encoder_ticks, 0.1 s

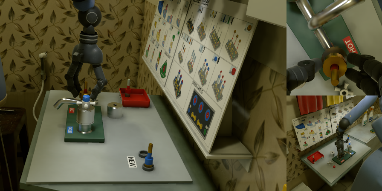R joints 134 11 -114 129 -52 26 42, 502 66 96, -1 -1 -100, -96 28 0, 41, tips 0 -32 177, 15 31 178, -15 31 178. Torso joints 506. Camera 816 -1072 510, -9 94 -33, 99 13 10
3572,2178,749,3511,1452,2338,2529,41,0,-32,177,15,31,178,-15,31,178,506

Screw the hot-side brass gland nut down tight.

3583,2172,737,3511,1468,2340,2260,41,0,-32,177,15,31,178,-15,31,178,506
